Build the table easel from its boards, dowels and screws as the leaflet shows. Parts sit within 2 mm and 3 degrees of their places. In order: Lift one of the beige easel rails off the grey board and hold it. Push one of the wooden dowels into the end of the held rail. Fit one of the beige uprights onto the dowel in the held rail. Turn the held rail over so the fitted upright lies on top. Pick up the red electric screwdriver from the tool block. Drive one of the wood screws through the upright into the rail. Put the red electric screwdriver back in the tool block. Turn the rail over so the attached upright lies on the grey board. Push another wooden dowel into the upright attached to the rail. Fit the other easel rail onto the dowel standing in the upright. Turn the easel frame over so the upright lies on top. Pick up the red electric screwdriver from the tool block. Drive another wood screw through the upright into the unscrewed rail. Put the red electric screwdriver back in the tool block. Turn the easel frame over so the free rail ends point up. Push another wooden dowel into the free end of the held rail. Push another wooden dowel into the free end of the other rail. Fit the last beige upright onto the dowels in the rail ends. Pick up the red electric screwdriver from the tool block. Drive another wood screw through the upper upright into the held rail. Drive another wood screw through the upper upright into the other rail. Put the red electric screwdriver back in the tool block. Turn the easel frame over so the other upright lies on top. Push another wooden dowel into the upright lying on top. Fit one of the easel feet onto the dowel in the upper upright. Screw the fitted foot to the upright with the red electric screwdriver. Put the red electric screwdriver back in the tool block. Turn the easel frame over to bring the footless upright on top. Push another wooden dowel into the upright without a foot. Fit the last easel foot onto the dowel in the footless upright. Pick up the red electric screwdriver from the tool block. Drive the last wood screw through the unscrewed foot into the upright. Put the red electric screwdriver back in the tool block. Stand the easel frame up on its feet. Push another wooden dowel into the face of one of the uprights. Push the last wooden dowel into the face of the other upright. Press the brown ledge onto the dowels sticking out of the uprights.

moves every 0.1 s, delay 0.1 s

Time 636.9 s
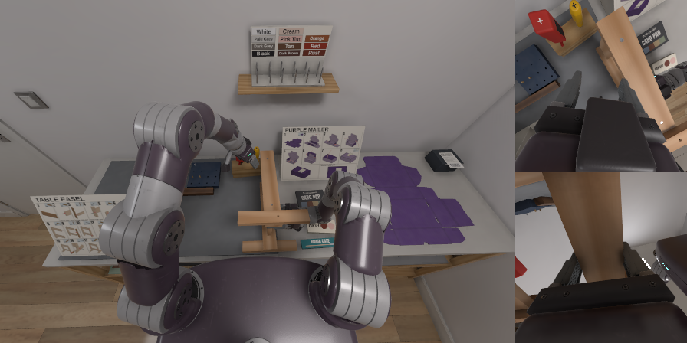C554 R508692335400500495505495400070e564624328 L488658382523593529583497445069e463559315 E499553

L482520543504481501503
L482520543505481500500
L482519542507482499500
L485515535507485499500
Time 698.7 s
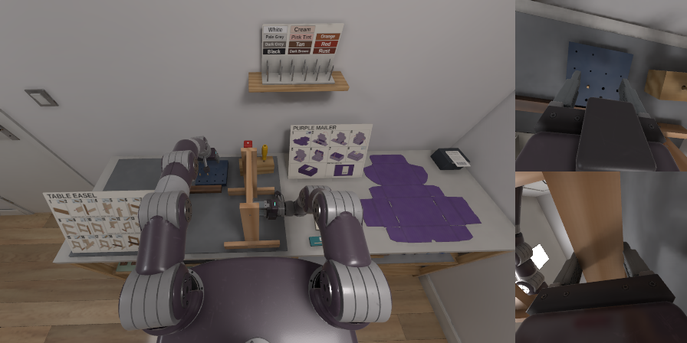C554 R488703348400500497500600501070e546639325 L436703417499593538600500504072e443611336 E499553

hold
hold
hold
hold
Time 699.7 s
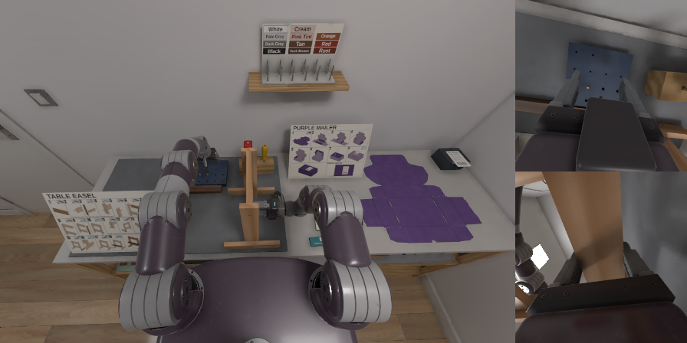C554 R488703348400500497500600501070e546639325 L436703416498593538600500504071e443612335 E499553

L487521485500494500470
R501500499 L488519487500494500492
R508500500 L492512492500496500500
R517500500 L496505495
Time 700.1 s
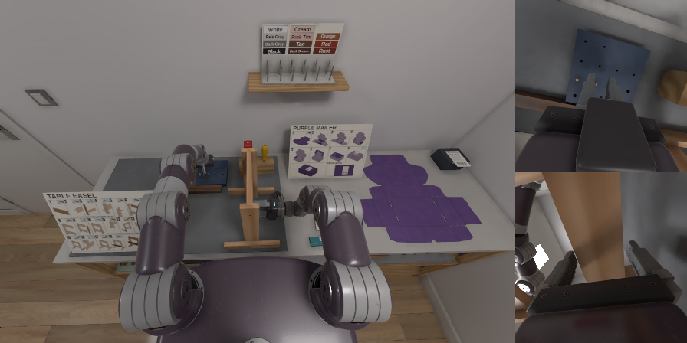C554 R488703348400500497500600501094e547639326 L431712411495593537599500513024e441615335 E499553

R526499499 L499501497
R530499499
R526499499
R519499499
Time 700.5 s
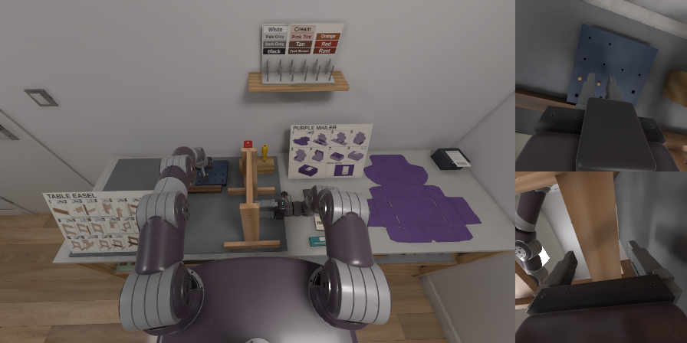C554 R499703349400500497500600501094e555639325 L430713411495593537599500514024e440615335 E499553

R511499499
R505499499 L500499499
hold
hold
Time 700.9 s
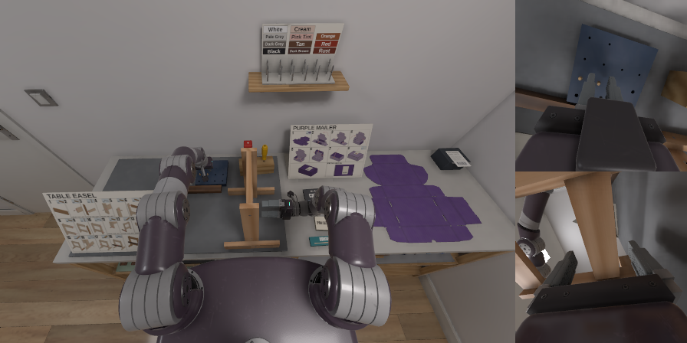C554 R504703349400500497500600501094e558640325 L430713411495593537599500514024e440615335 E499553

hold
hold
hold
hold
L501498499
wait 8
L499504498
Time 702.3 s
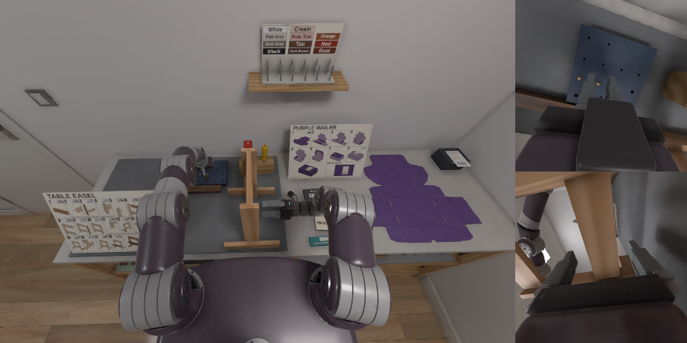C554 R504703349400500497500600501094e558640325 L430713411495593537599500514024e441615335 E499553

L499509498
L499512498
L498513498
L499510498
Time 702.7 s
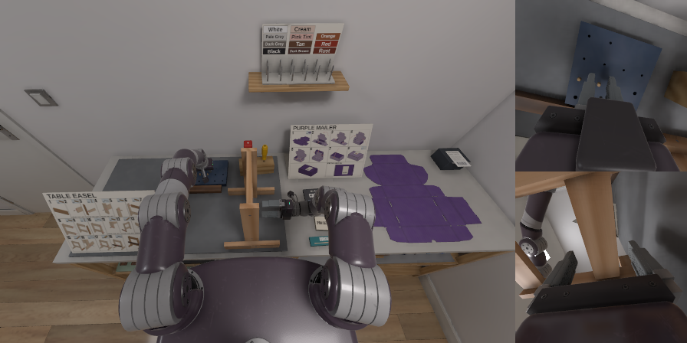C554 R504703349400500497500600501094e558640325 L430718410495593537599500514024e440621335 E499553

L500505499
L500502499
L500500498500499500500
hold
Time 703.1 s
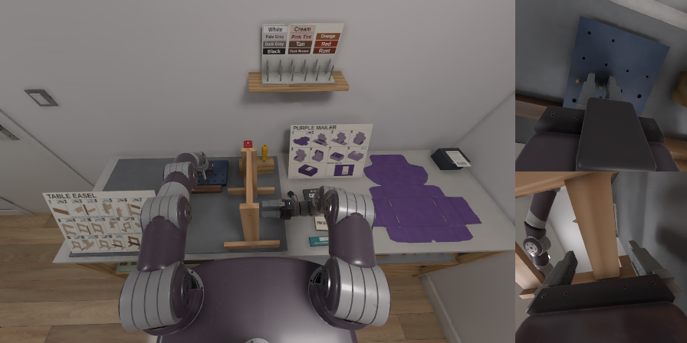C554 R504703349400500497500600501094e558640325 L430720410495593537599500514024e440623334 E499553

hold
L500499499
L500499499500500500476
hold
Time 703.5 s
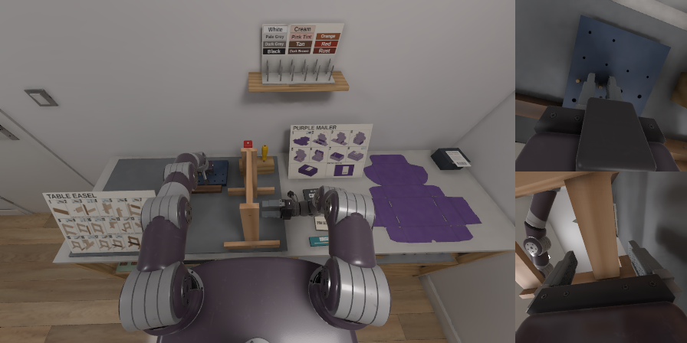C554 R504703349400500497500600501094e558640325 L430720410495593537599500515022e440623335 E499553

hold
hold
hold
hold
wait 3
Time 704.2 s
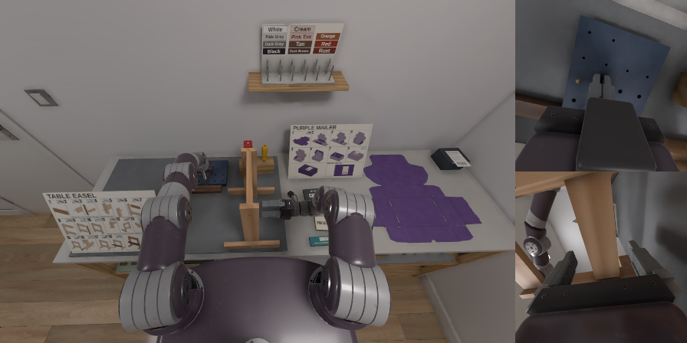C554 R504703349400500497500600501094e558640325 L430720410495593537599500515006e440623334 E499553

hold
L500493498
L500484498501500500500
L500471499502499499500e498463508
L500463499503498499500
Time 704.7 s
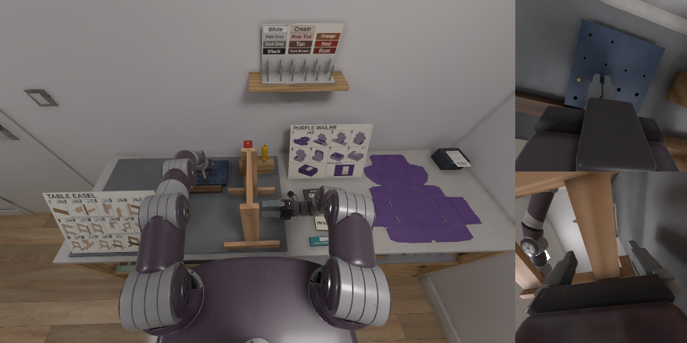C554 R504703349400500497500600501094e558640325 L430714410495592539599499515006e440614336 E499553

L502469499506496499500
L504478500510495498500
L505482500511494497500
L504482500511493497500
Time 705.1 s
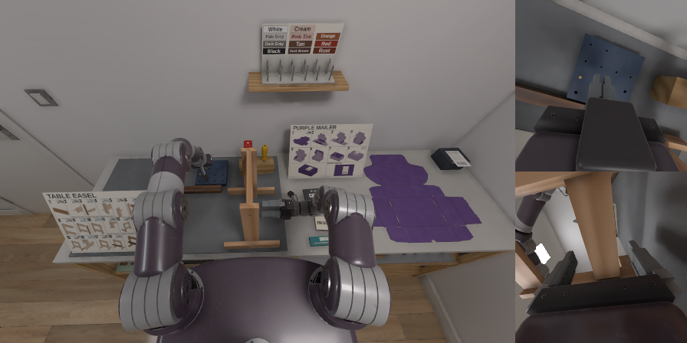C554 R504703349400500497500600501094e558640325 L431703411494586550597494522006e441600335 E499553

L516486497516493495500
L534491492522494491500
L544496489522500487500
L545500489519508483500
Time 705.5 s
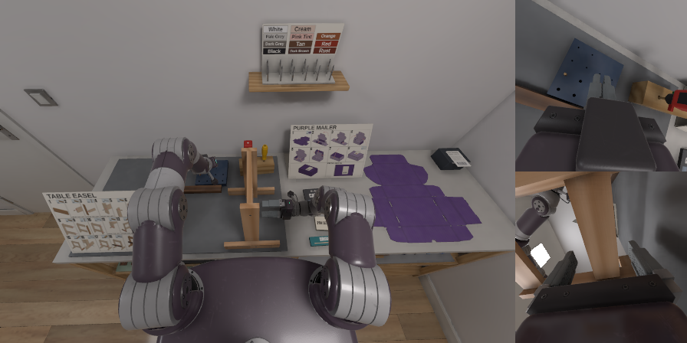C554 R504703349400500497500600501094e558640325 L443699409498570572594476526006e446596333 E499553

L543502489516513479500
R499499500500500500483 L539501489513515477500
R499495507 L534498488510515475500
R500490517500500500460 L530495487507514474500
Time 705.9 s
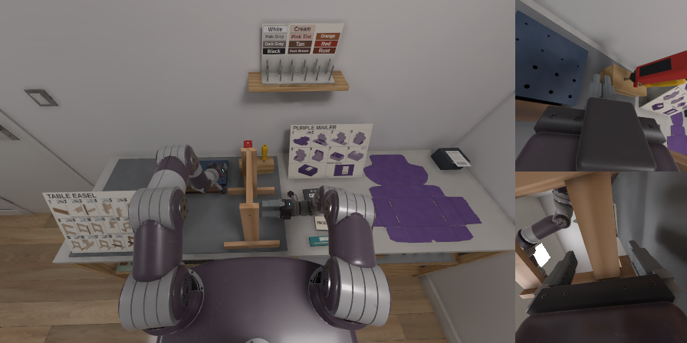C554 R504702350400500497500600500077e558639325 L460699404533548581582443500006e443605333 E499553

R501485528500500500471 L525492485505514475500
R501481537500500500465 L522490482504515475500
R501479542 L515489479503516474500
R500480541500501500488 L508488476502516474500
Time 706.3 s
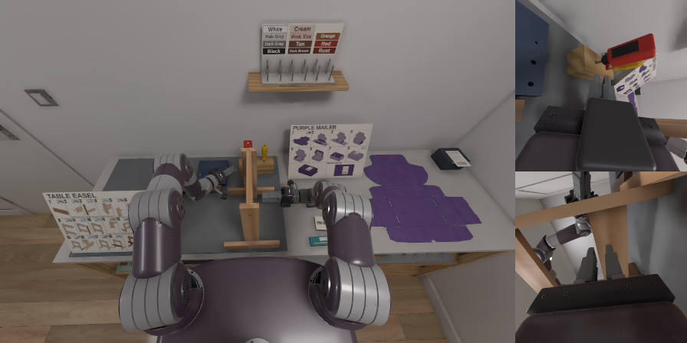C554 R504695366400500496500600500019e556639329 L470694397564525573553417482006e436614333 E499553

R500481536 L501488474501517476500
R500485527500500500495 L494488473500519478500
R500490517 L492490471500521480500
R500495508500501501500 L494492469500522482500
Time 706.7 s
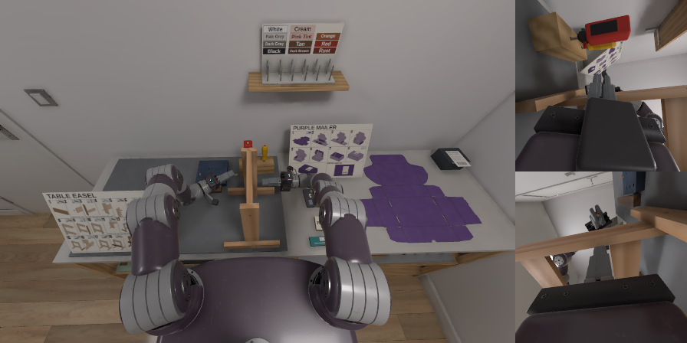C554 R504689378400501496501600500000e556641331 L469689385585499552516405472006e427626330 E499553

R501498503 L502495476500516488500
R501498500 L512498489500507495500
L514499497500502499500
L508499499
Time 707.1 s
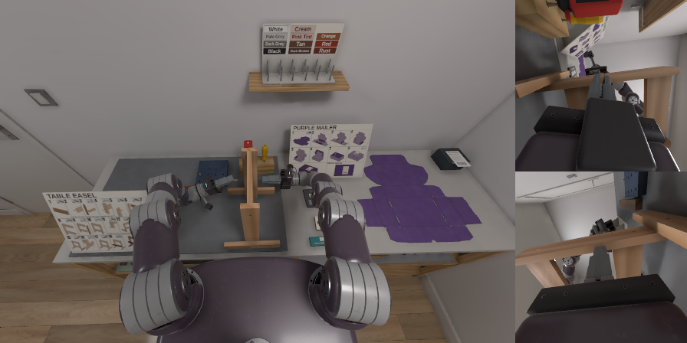C554 R504688379400500497500600500000e556642331 L472688379591489539500404471006e427631329 E499553

L503499500
hold
hold
hold
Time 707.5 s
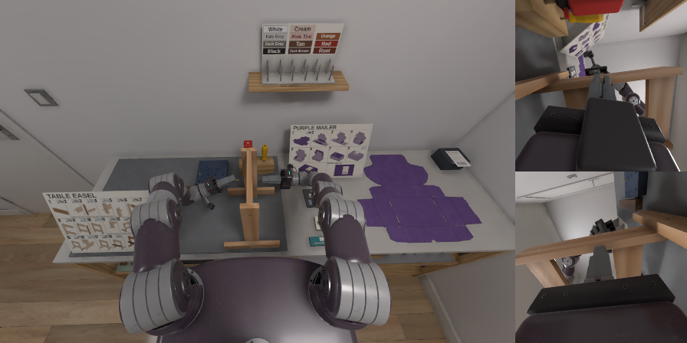C554 R504688379400500497500600500000e556642331 L473688380591489539501404471006e428631329 E499553

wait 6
R497499498 L503500498
R494499498 L507501499
R493499499500500499500 L509501499
R493498499 L510501499
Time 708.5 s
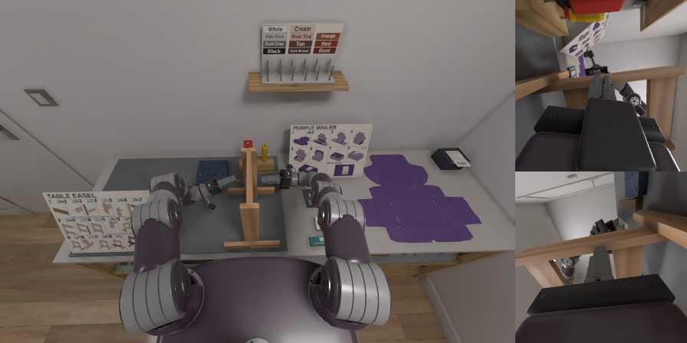C554 R502689379400500497500600500000e555642331 L475688380591489539501404471006e430632330 E499553

R493498498 L509501499
R494498498 L507500499
R494499498 L506499499
R493499498501500500500 L505499499
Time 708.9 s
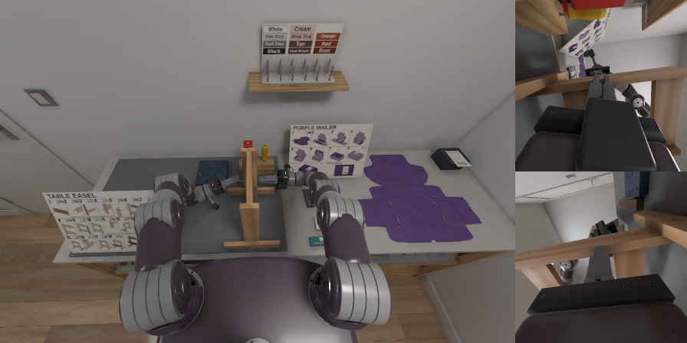C554 R499688379400501497501600500000e553640332 L478689380591489539501404471006e432632330 E499553

L504499499
R499498499 L504499498
R499498499
R498498499
